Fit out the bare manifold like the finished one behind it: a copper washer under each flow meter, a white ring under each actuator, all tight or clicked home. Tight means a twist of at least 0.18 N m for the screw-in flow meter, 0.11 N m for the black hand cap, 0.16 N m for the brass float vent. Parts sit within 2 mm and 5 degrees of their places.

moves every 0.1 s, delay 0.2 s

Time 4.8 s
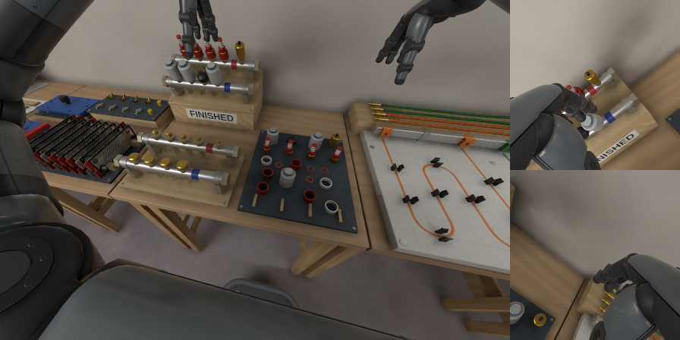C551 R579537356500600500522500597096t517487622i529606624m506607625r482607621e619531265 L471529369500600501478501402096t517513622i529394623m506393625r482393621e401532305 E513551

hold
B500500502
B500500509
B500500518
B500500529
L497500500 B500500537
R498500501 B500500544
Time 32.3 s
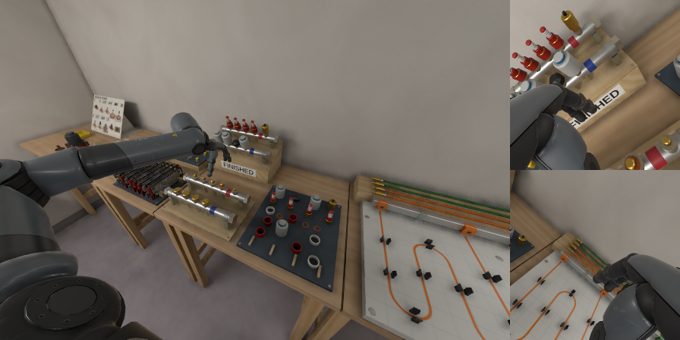C535 R620543277500600500538500593096t517487622i529606623m506607625r482607621e598520169 L465595394500600500456500410096t517513622i529394623m506393625r487460567e396547302 E522536

L529503494499493500500t500488500i499512500m500512500
L536505492499491501500t500490500i499512500m500512500e515513518
L543507490499490501500t500488500i499512500m500512500e521515523
L547509489499489501500t500485500i499512500m500512500e528519526
L550511488499488500500i499511500m500512500e534521527
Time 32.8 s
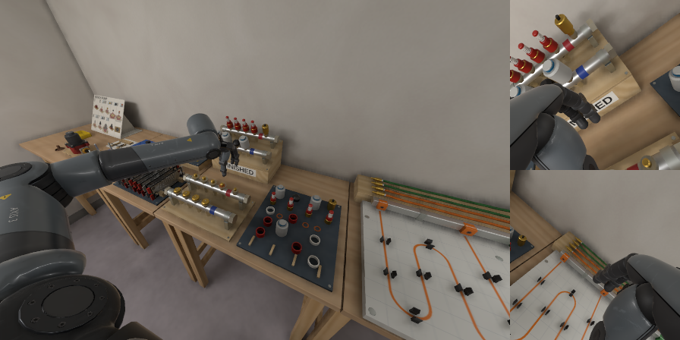C535 R620543277500600500538500593096t517487622i529606623m506607625r482607621e598520169 L478596391499600499466498406065t517493624i527414625m506409625r487460567e401552308 E522536

L551511489499488500500t500498500i500505500m500512500e537520525
L550512489499489500500t500498500i500504500m500505500e542518524
L550513488498489500500t500502500i500501500e544516521
L549512488499489500500t500495499i500504499m500501499r500500499
L549513488499489500500t500498500i500501500m500503500r500500501
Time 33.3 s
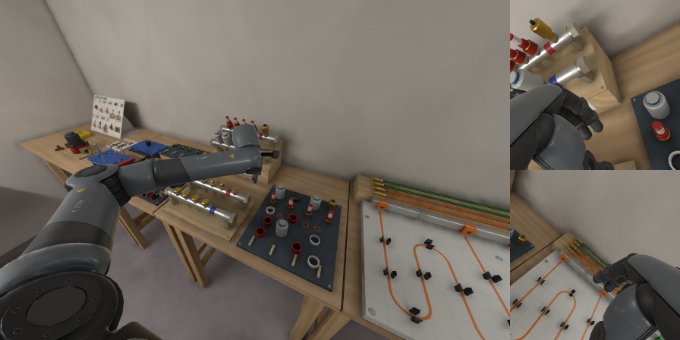C535 R620543277500600500538500593096t517487622i529606623m506607625r482607621e598520169 L505602384500600496487496401037t517481624i526427625m506426625r487460567e420563322 E522536

L549514488499489500500t500494499i500503499m500503499r500500499
L549514488499489500500t501487497i500506499m500507498r500500497
L549514488499488500500t500501500i500499500m500500501r500499500e553506503
L547514489499488500500m500499501r500500501e551503499
L543513490499489500500m500497501e548503495
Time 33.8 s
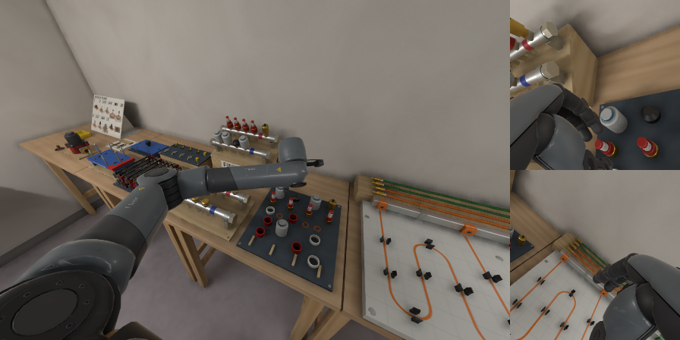C535 R620542277500600500538500593096t517487622i529606623m506607625r482607621e598520169 L533609378501600493509493401026t517474623i525432624m506430623r487460565e447570329 E522536

L535513491499490499500e541504493
L528511493499490499500
L520510495499493499500
L513508497500496500500
L505505499500498500500
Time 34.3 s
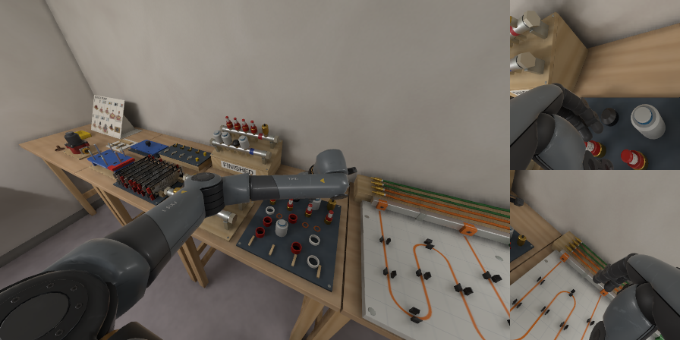C535 R620543277500600500538500593096t517487622i529606623m506607625r482607621e598520169 L554616373503600491530490405033t517478623i526429624m506429624r487460566e473572327 E522536

hold
L499500500
hold
hold
L500505499
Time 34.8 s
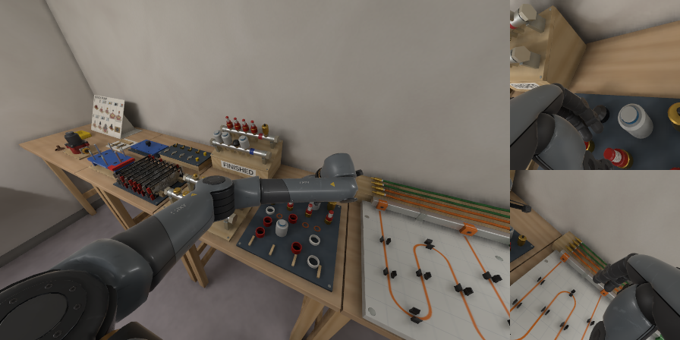C535 R620543277500600500538500593096t517487622i529606623m506607625r482607621e598520169 L558619372503599490534490406033t517478623i526429624m506428624r487460566e477572325 E522536

L500510499
L500516499
L500521499501500500500
L499523499
L500522499
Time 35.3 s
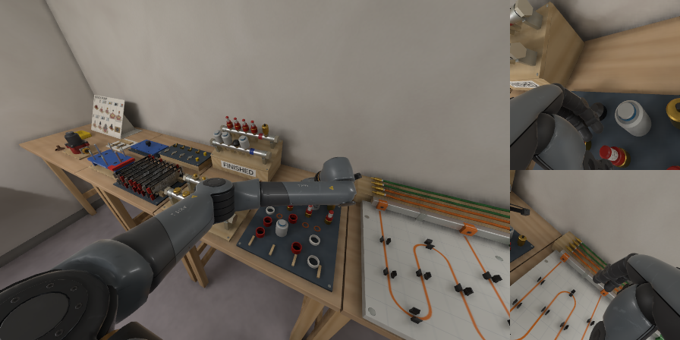C535 R620543277500600500538500593096t517487622i529606623m506607625r482607621e598520169 L558623372504599490534490406033t517478623i526429624m506428624r487460566e477574325 E522536

L500517500
L499513500
hold
L500501500
hold
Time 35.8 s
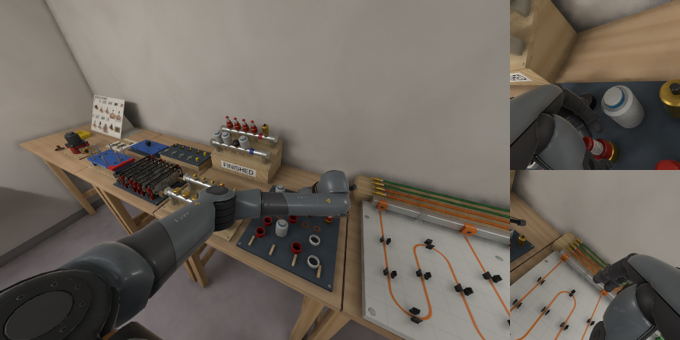C535 R620543277500600500538500593096t517487622i529606623m506607625r482607621e598520169 L558633371503600491534490406033t517478623i526429624m506428624r487460566e478579323 E522536

hold
Lt500497500i500502500m500502500
L500500500t500495500i500504500m500505500
Lt500495500
Lt500496500i500504500m500505500
Lt500496500i500504500m500505500
Li500504500m500505500
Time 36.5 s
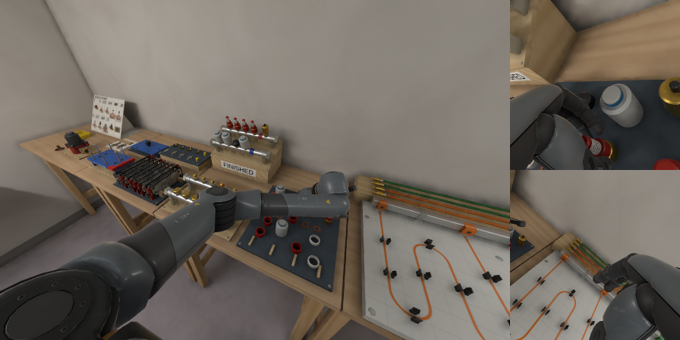C535 R620543277500600500538500593096t517487622i529606623m506607625r482607621e598520169 L558634371503600491534490406025t517474623i525432624m506432624r487460566e478579323 E522536

Lt500497500i500504500m500505500
Lt500501500i500504500m500499500
Lt500497499i500501500m500501499
Lt501489497i500503499m500504498r500500498
Lt501485496i500504498m500507497r500500497
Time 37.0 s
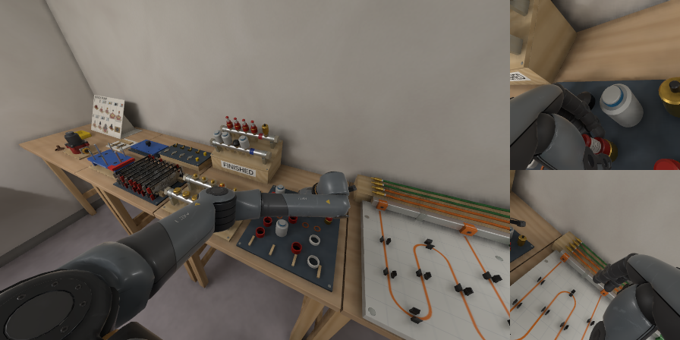C535 R620543277500600500538500593096t517487622i529606623m506607625r482607621e598520169 L558634371503600491534490406019t517472624i525437625m506437625r487460566e478579323 E522536

Lt501487497m500506498
L500499500i500505498m500507498r500500497
L500494500i500506499r500500497e499494503
L499487500
L496478501500499500500m500507497r500500497
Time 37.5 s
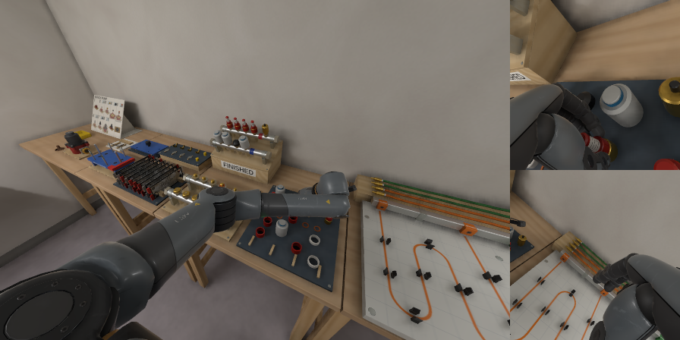C535 R620543277500600500538500593096t517487622i529606623m506607625r482607621e598520169 L558634371503600491534490406016t517469623i525437624m506437624r487460563e478579323 E522536

L491473502500498500500t501488497
L481470504500495500500t501487496r500499497
L470469507499492500500t502485496i499507498m500508497
L461473509499490500500t502483495i499508497m500509496r500499498
L455477511500488500500r500499499e466494507
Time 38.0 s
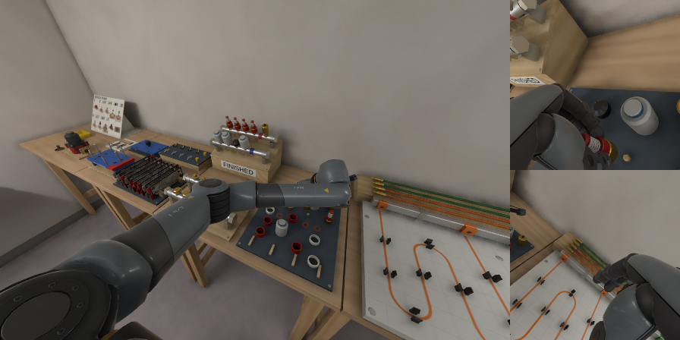C535 R620542277500600500538500593096t517487622i529606623m506607625r482607621e598520169 L554622372504600491537491408016t517470623i525437625m506438625r487459559e473575326 E522536

L452481511500488500500t502484495r500499499e466494506
L451483511499488501500r500499499e466493504
L451486511499488501500e465485504
L450487512500488501500e463474504
L449488512500488500500e462467502
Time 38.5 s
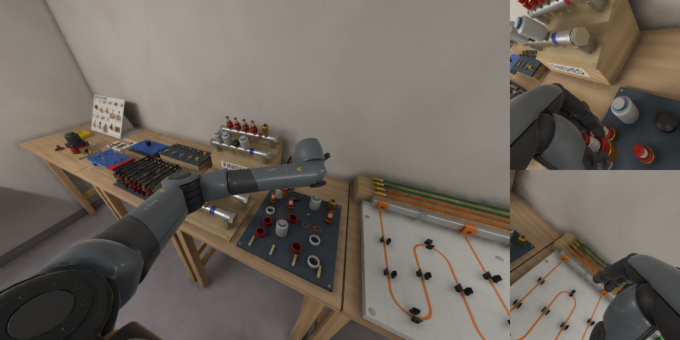C535 R620543277500600500538500593096t517487622i529606623m506607625r482607621e598520169 L530609378506599492556490418015t517469623i525437624m506438624r486458557e456572329 E522536

L449490512499488500500e464469498
L449492512499488500500e466479494
L450494511500488500500e469490492
L449496511500488501500e473494492
L450497512499488501500e473494489
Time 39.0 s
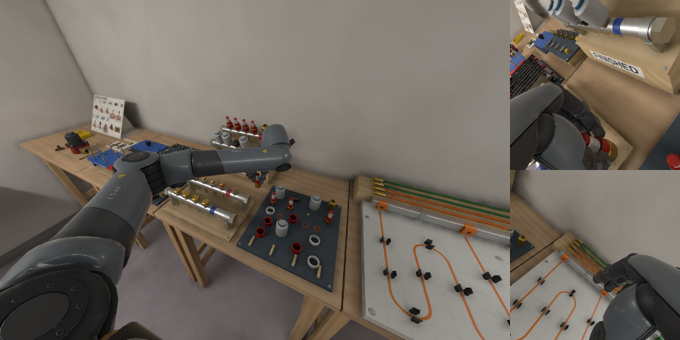C535 R620543277500600500538500593096t517487622i529606623m506607625r482607621e598520169 L502604385508599493573490433015t517469623i525437624m506438624r486457556e435558329 E522536

L452499512500488500500e477494491
L455501510500488500500
L462503508500488501500
L471507506500489501500
L481509505500492500500
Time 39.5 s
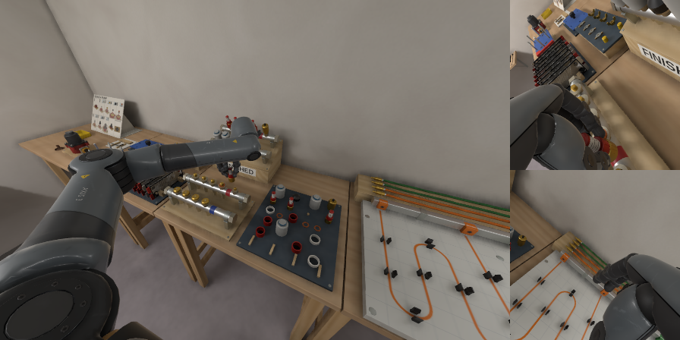C535 R620542277500600500538500593096t517487622i529606623m506607625r482607621e598520169 L475602391510599495587489451015t517469623i525437624m506438624r486457556e421554323 E522536

L489509503500496500500
L495506501
hold
hold
hold
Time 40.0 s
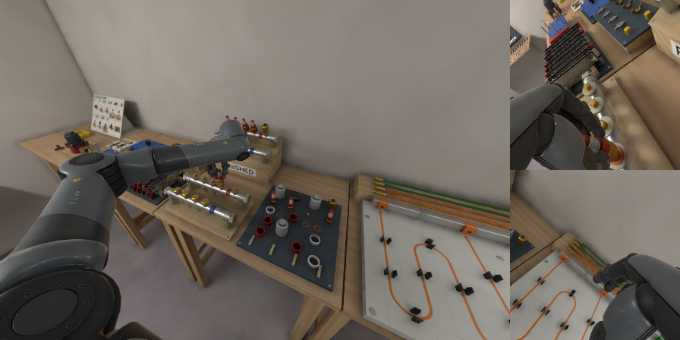C535 R620542277500600500538500593096t517487622i529606623m506607625r482607621e598520169 L465607393510599496592490463015t517469623i525437624m506438624r486457556e418555321 E522536

hold
L502501499
L503503498
L502505499
L500506500
L500506500
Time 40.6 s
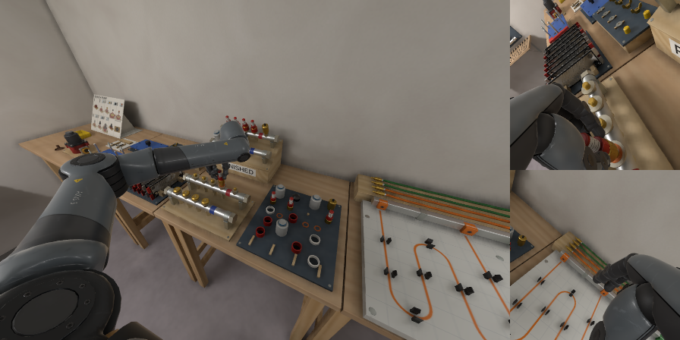C535 R620542277500600500538500593096t517487622i529606623m506607625r482607621e598520169 L466607393510599496592490463015t517469623i525437624m506438624r486457556e418555322 E522536

L500506499
hold
hold
L500502500500514500500
L500502500500529500500
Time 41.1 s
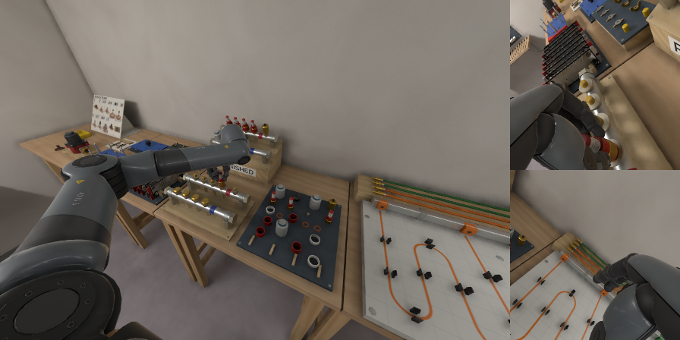C535 R620542277500600500538500593096t517487622i529606623m506607625r482607621e598520169 L466609393509599497592490462015t517470623i525438624m506438624r486457556e418556322 E522536

L500502500499542499500e474488483
L500502500499552499500
L501502499500556499500
L500502499500556500500
L500502498500556500500
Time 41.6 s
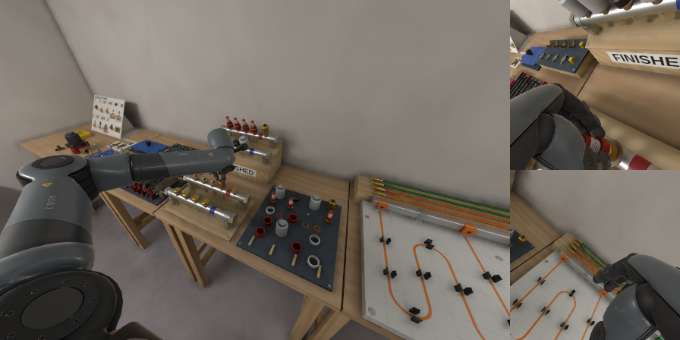C535 R620543277500600500538500593096t517487622i529606623m506607625r482607621e598520169 L466610393505599491546490412015t518470623i525438624m506438624r486457556e408553315 E522536

L500502498499554499500
L500502498499551499500t500484495e494490492
L500502498500547499500
L499502498500545500500
L499502498500545500500
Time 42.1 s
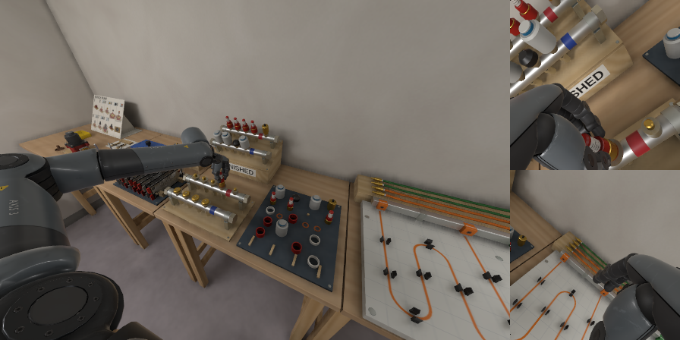C535 R620543277500600500538500593096t517487622i529606623m506607625r482607621e598520169 L466610392495599491451490414015t517469623i525437624m506438624r486457556e400547306 E522536

L499502498499546500500
L499502498499549500500
L499502498499553500500
L499502499499555500500
L499502499499557500500e542513528
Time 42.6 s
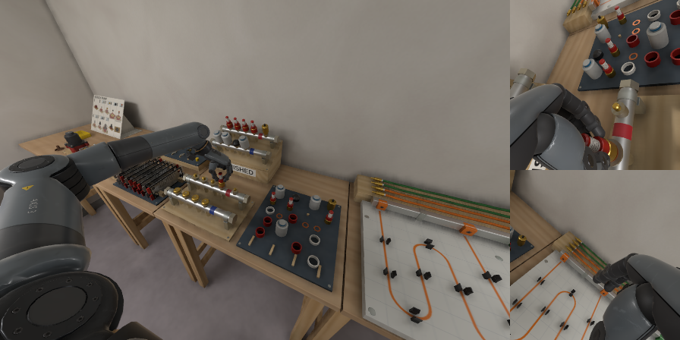C535 R620543277500600500538500593096t517487622i529606623m506607625r482607621e598520169 L465610392490599499402490484015t517469623i525437624m506437624r486457556e405551312 E522536

L499502499499556501500
L498502499499555501500
L499501499499545501500
L499501499500532501500
L499501499500517501500
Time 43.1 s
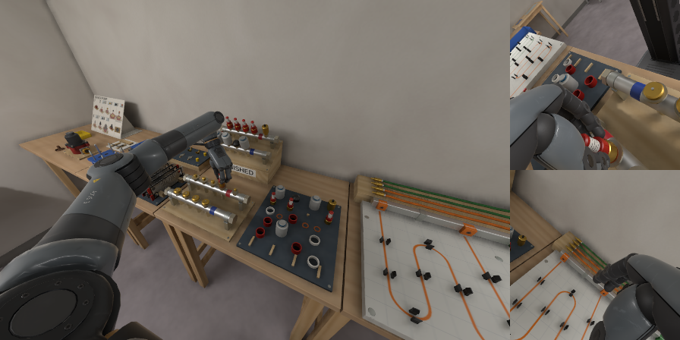C535 R620543277500600500538500593096t517487622i529606623m506607625r482607621e598520169 L465611392495600508437491577015t516470623i525438624m506438624r486457556e427558326 E522536

hold
hold
L501501500505498504500t501486496i500505499m500506498e490496498
L504500500509495506500t500495499i500502500m500502499
L504500500507484505500t500501500i500500499m500500499
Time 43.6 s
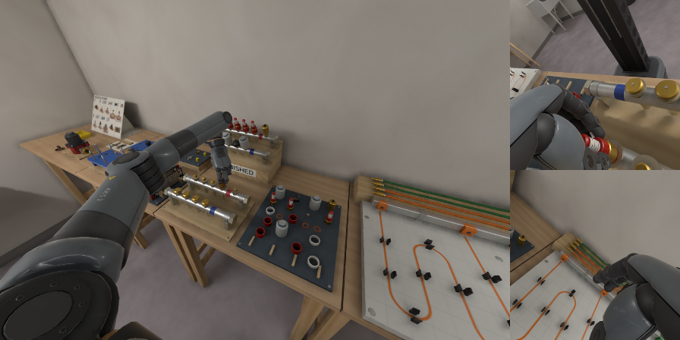C535 R620543277500600500538500593096t517487622i529606623m506607625r482607621e598520169 L465611392496599509455490589015t516470623i525438624m506438624r486457556e434558328 E522536

L503501501503471502500t500501500i500499500m500499500
L503500502501457501500t500501500i500498500m500498501
L502500502500447500500t500501499i500498500m500497500e469495485
L500499501501445500500t500502500i500497500m500497500
L499499501501444500500t501501499i500498500
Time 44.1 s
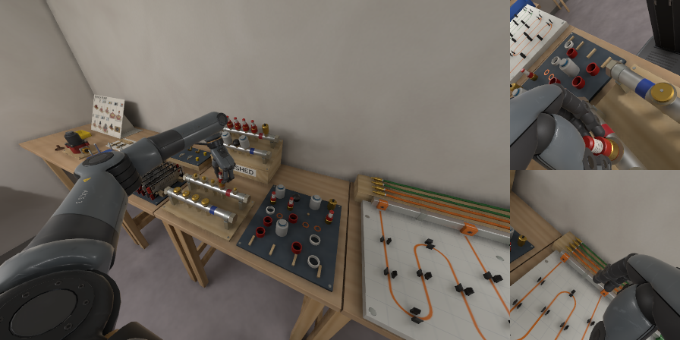C536 R620542277500600500538500593096t517487622i529606623m506607625r482607621e598520169 L467610392482598511418480553021t516474624i525436624m506437624r486457556e423556324 E522536

L499499501501444500500
L499499501500443500500m500499500e475484480
L499500501500445500500m500498500r500500501
L499500502501446500500i500499500r500501505
L498501501501447500500t500500501i500498501m500498501
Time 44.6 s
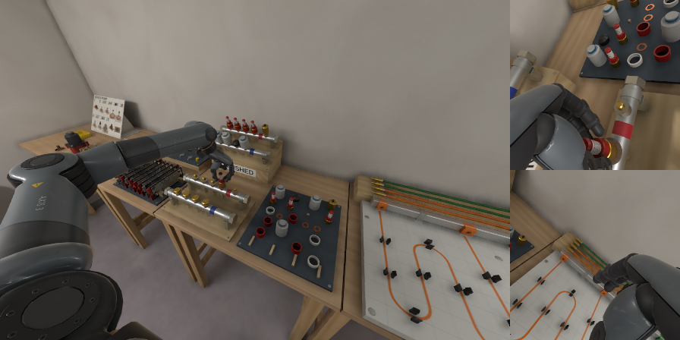C535 R620543277500600500538500593096t517487622i529606623m506607625r482607621e598520169 L466610392482598490414479453025t517475623i525434624m506434624r486457556e407551314 E522536

L498500501501447500500r500501505
L498500501501445500500i500498500r500501505
L498500501500444500500i500499500r500501505
L498500500500444500500e513504512
L498500500500444501500
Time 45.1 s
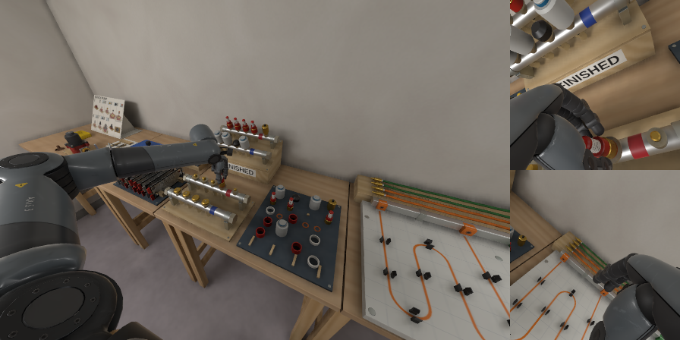C535 R620543277500600500538500593096t517487622i529606623m506607625r482607621e598520169 L466611393499598480496480402027t516476624i525432625m506432625r487459564e403548310 E522536

L498500499500443501500
L499500498500443501500
L499500498500443501500
L499500498499445500500e527506518
L500500498499455500500
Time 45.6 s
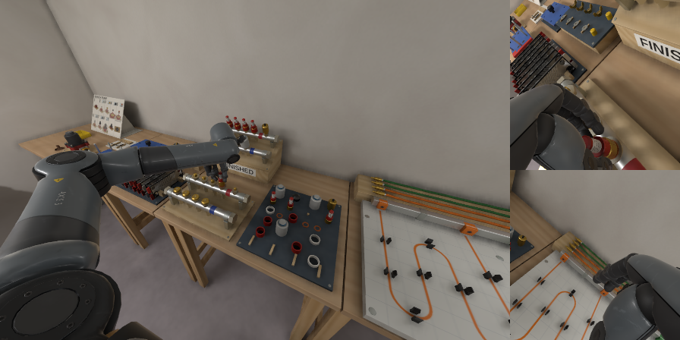C535 R620542277500600500538500593096t517487622i529606623m506607625r482607621e598520169 L465610393518598490584480450028t516476624i525431625m506432625r487459566e412552318 E522536

L500500498499467501500
L500500498499482501500
L500499499500494500500
hold
hold
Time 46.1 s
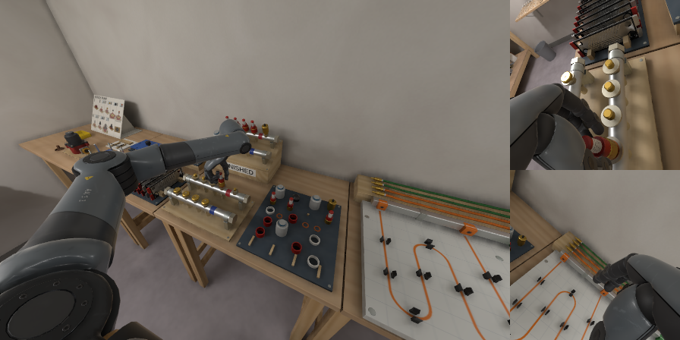C535 R620543277500600500538500593096t517487622i529606623m506607625r482607621e598520169 L465610392520598502598480509028t516476624i525431625m506432625r487459566e422555324 E522536

Lt500497500i500502500m500502500
Lt500494500i499505500m500505500
L500501500i499506500m500505500
L500501500500503500500t500499500i499506500m500506500
L500500501500514500500i500501500m500506500
L500500501500528500500m500506500
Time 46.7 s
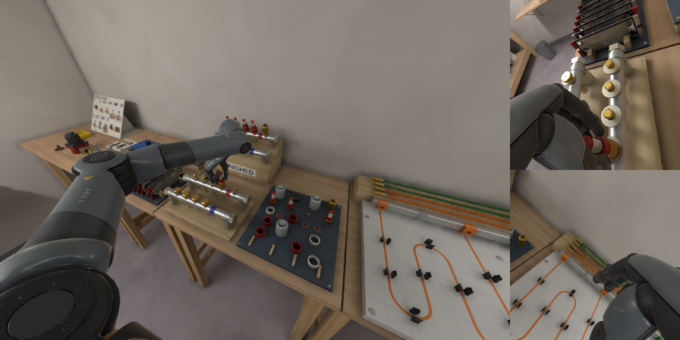C535 R620543277500600500538500593096t517487622i529606623m506607625r482607621e598520169 L465610392520598502598480509020t516472624i525435625m506436625r487459566e422555324 E522536

L500500502500542500500t501492498i500505498m500503498
L501501503500551500500t501485497i499508498m500505497r500500497
L502501503500555499500t501483495i499509497m500506496e475488483
L502500502500556499500t502482495i499509498m500507497r500500497
L503500501500556499500t503481494i499510497m500509496r500500497
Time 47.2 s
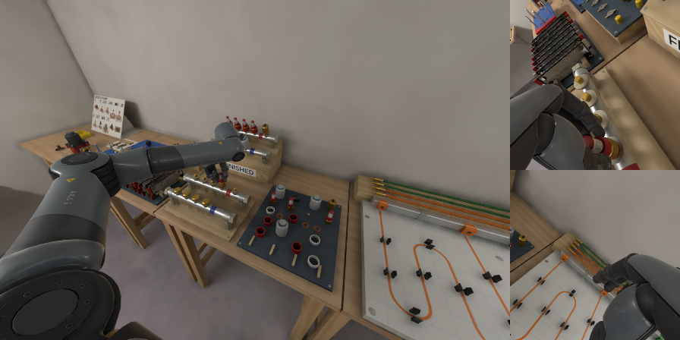C535 R620543277500600500538500593096t517487622i529606623m506607625r482607621e598520169 L465610393517598490585481452017t516472624i525437625m506439625r487459566e414553320 E522536

L503500501500557500500
L504500500500556500500r500500497
L504500499499555499500r500500497
L504500499499554499500
L504500498499552499500r500499498e503498503
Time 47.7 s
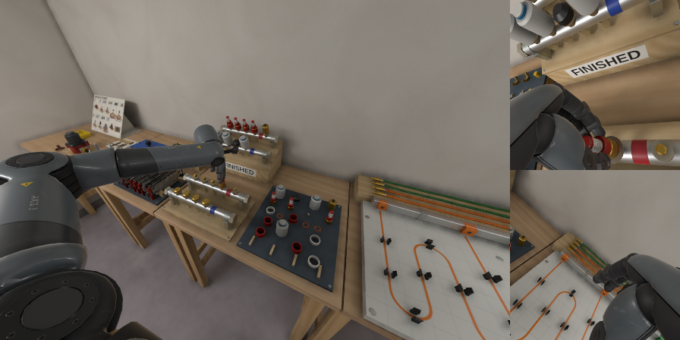C535 R620542277500600500538500593096t517487622i529606623m506607625r482607621e598520169 L466610393499598481498481402017t516471624i525437625m506438625r487459561e404549311 E522536

L503500498499551500500
L503500497500552500500
L503500497500553500500r500499499
L502500497499554500500
L502500497499556500500
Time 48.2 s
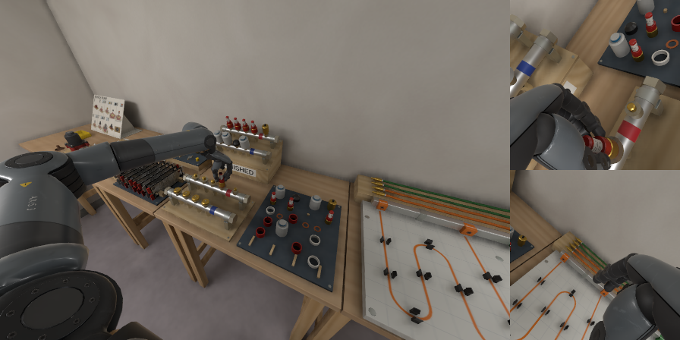C535 R620543277500600500538500593096t517487622i529606623m506607625r482607621e598520169 L466611393483598490417480448017t516471624i525437625m506438625r487458558e405549312 E522536

L501500497499557500500e531510521
L500500497499557501500
L499500498500557501500
L499500498500557501500
L498500499500556501500e530498513
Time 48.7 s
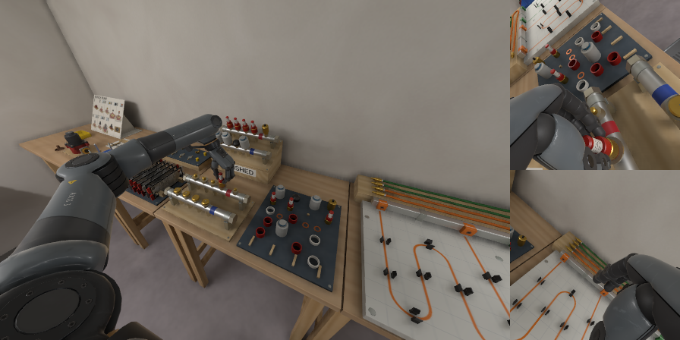C535 R620543277500600500538500593096t517487622i529606623m506607625r482607621e598520169 L466611393484598510414481547016t516471624i525438625m506439625r486458557e420556322 E522536

L498500500500548502500
L498500500500535502500
L498500501500521501500
L499500501500509501500
hold
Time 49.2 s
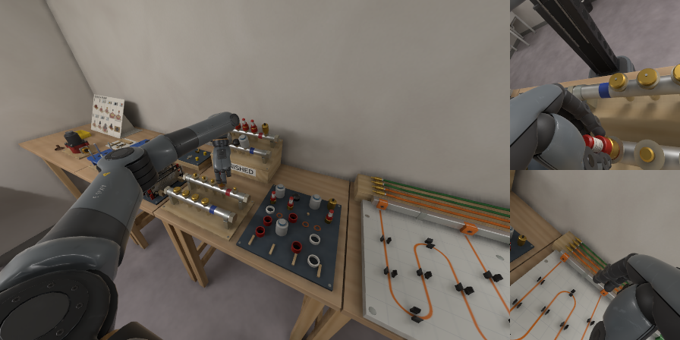C535 R620542277500600500538500593096t517487622i529606623m506607625r482607621e598520169 L466610392498598520485480597016t517471624i525437625m506439625r486458557e432555328 E522536

hold
Lt501482495m500507497
L499500501501499502500t500491498i500505499m500503499
L498500501501496502500t500501500i500499500m500500499
L499500501501485501500m500499500
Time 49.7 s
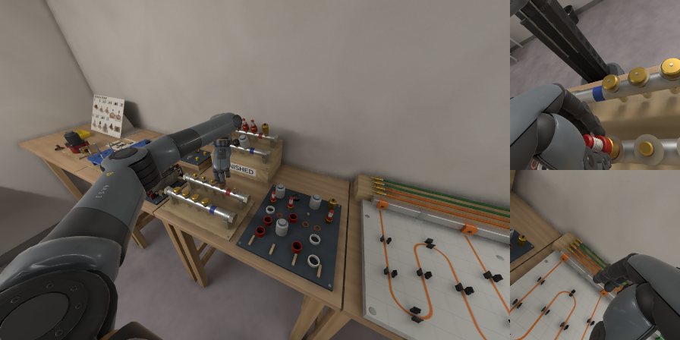C535 R620542277500600500538500593096t517487622i529606623m506607625r482607621e598520169 L466610392499598519493481598016t517471624i525437625m506439625r486458557e433555328 E522536

L499501501501472500500t500502500i500499500m500499500
L500501501500460500500t500502500i500498500m500498500
L501501501500451500500t500503500i500497500m500497500e478498491
L502500501500447500500t500503500i500496500m500496500
L501499500500447500500i500498500m500497500
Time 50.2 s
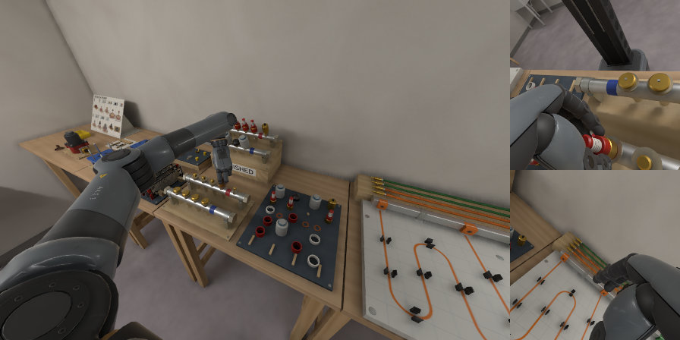C535 R620542277500600500538500593096t517487622i529606623m506607625r482607621e598520169 L466610393490598518455480587021t517473624i525434625m506436625r486458557e429556327 E522536

L501500500500446500500t500501500m500497500r500501504e467493483
L501499501500446500500r500501505
L500500501500447500500t500499500r500501505
L500500502501446500500r500501505
L499500501501446500500r500501505
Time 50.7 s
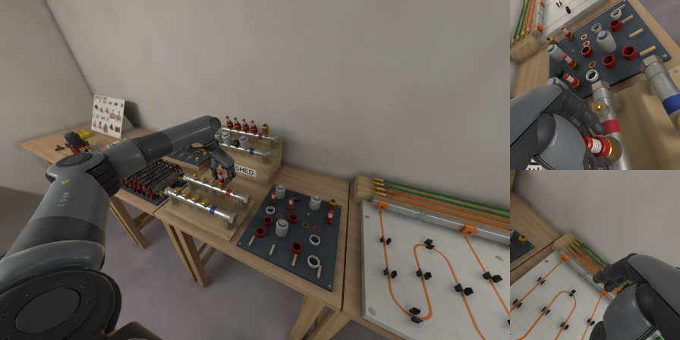C535 R620543277500600500538500593096t517487622i529606623m506607625r482607621e598520169 L466611393479598501403479509028t517476624i525431625m506432625r487459560e414553319 E522536

L499500501501447499500
L499501501501447500500
L499500501500447500500e494491493
L499500501500447500500
L499500501501446500500
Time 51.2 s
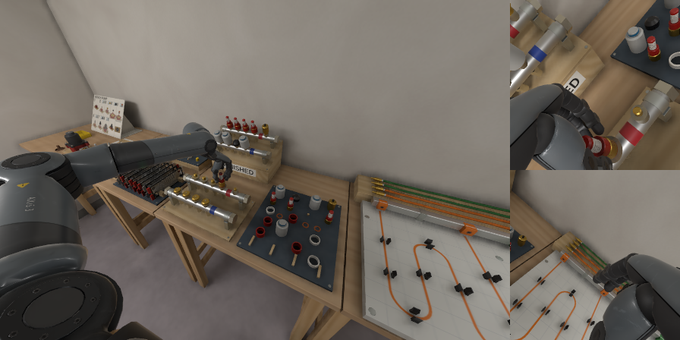C535 R620542277500600500538500593096t517487622i529606623m506607625r482607621e598520169 L466611393488598483442479421027t517475624i525431625m506431625r487460566e404549311 E522536

L499500500501446500500
L498500500500447500500
L498500500500447500500
L498500499500446501500e521507517
L498500498499446501500
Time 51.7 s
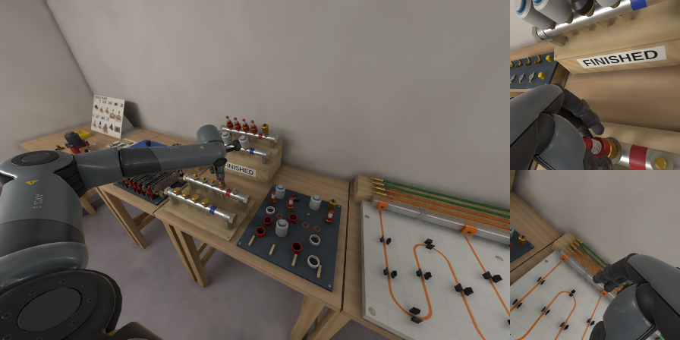C535 R620542277500600500538500593096t517487622i529606623m506607625r482607621e598520169 L466611393508598482536480409027t517475624i525431625m506431625r487460567e406549313 E522536

L499500498499447500500
L500501498499446501500
L500501497499448501500e526508514
L500500497499459500500
L501499498499473500500e513499506
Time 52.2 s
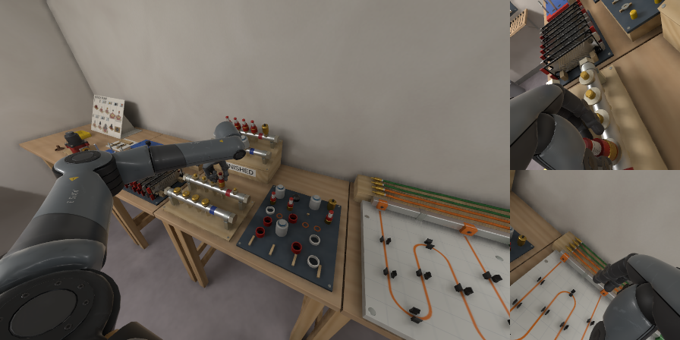C535 R620542277500600500538500593096t517487622i529606623m506607625r482607621e598520169 L465610393520598498596480483027t517475624i525431625m506431625r487460567e418554322 E522536

L500500499499485501500
hold
L500500500500500500500
hold
L500501499t500497500i500505500m500503500
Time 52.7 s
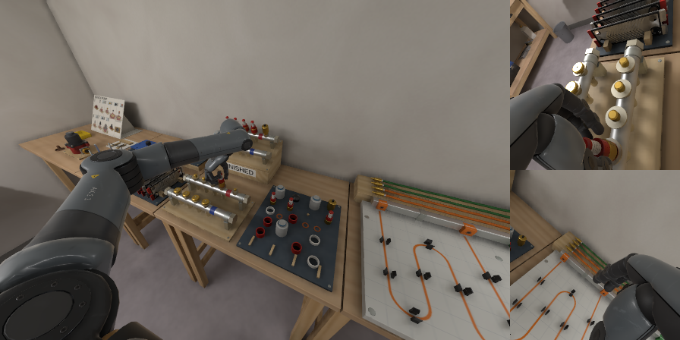C535 R620543277500600500538500593096t517487622i529606623m506607625r482607621e598520169 L465611393519598506594480528027t517475624i525431625m506431625r487460567e425555325 E522536

Lt500495500i499507500m500506500
L501500500t500495500i499507500
Lt500501500i499508500m500506500
L500500500500502500500i500503499m500506500
L500501500500514499500t500494498i500505498m500503498
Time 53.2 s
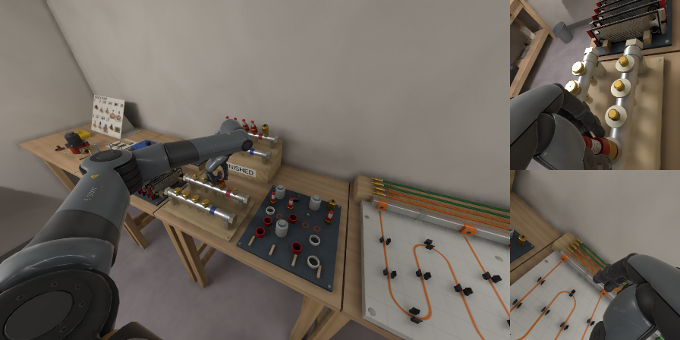C535 R620543277500600500538500593096t517487622i529606623m506607625r482607621e598520169 L465611393519598506594480527020t517473624i525436626m506436625r487460567e425555325 E522536

L501501501500528499500t501485496i499507497m500504497r500500498
L501500502500541500500t501479494i499511496m500507496r500500497e481493491
L501499503500550500500t501486496i499509497m500506497
L501499502500554499500t501486497m500507497r500500497
L501500502500555499500t502484496i499510497m500508497r500500497e475488483
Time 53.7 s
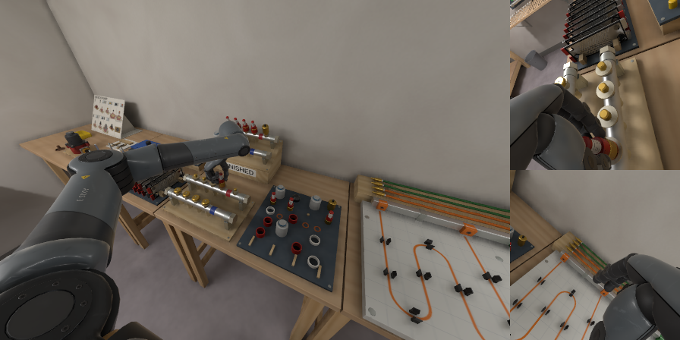C535 R620543277500600500538500593096t517487622i529606623m506607625r482607621e598520169 L465611393520598498597480489017t517472623i525438625m506438625r487460565e420554323 E522536

L502500501500554499500t502482495i499511496m500509496
L503499501500554499500t503481494r500500497
L503500500500554499500
L503500499500554499500r500499497
L503500499500555499500
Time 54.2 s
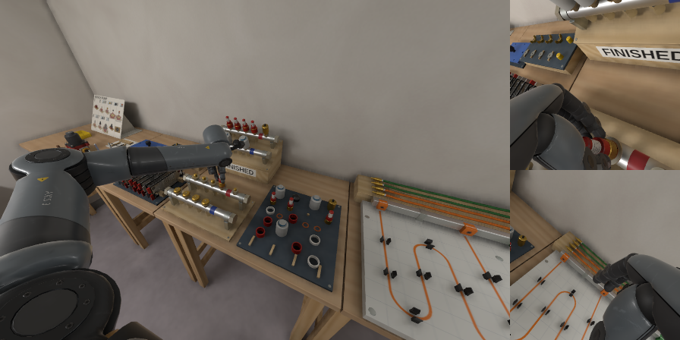C535 R620543277500600500538500593096t517487622i529606623m506607625r482607621e598520169 L466611393508598482540480411017t516472624i525439625m506438624r487460561e407549314 E522536

L503500498499554500500
L503500498499553500500r500499498
L502500498499553499500e507501507
L502499497500553499500
L502499497500554500500
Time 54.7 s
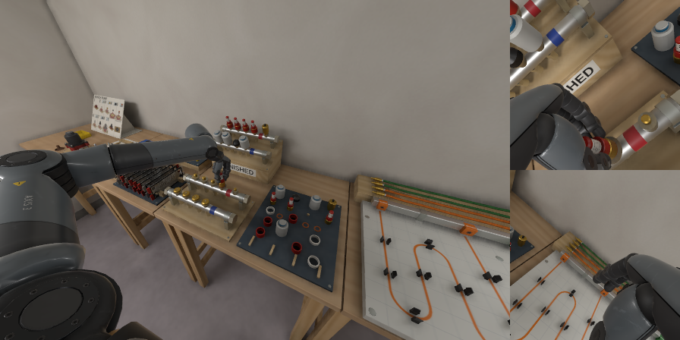C535 R620543277500600500538500593096t517487622i529606623m506607625r482607621e598520169 L466611393488598483444479420017t517472623i525438625m506437624r487458557e404547310 E522536

L501500497500555500500
L501499497500555500500
L500499498499556500500
L500500498499555501500e533506520
L499500499500555501500
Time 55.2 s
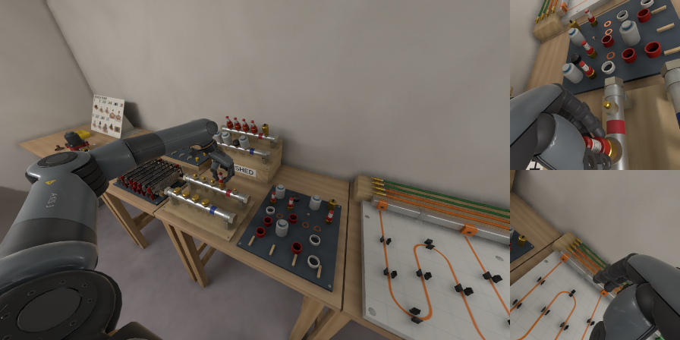C535 R620542277500600500538500593096t517487622i529606623m506607625r482607621e598520169 L466611392480598501402480506017t517472623i525438625m506438624r487458556e413553318 E522536

L498499499501555500500
L498499500501555500500
L498500500500553501500e523499508
L498499501500543502500
L499499501501530501500
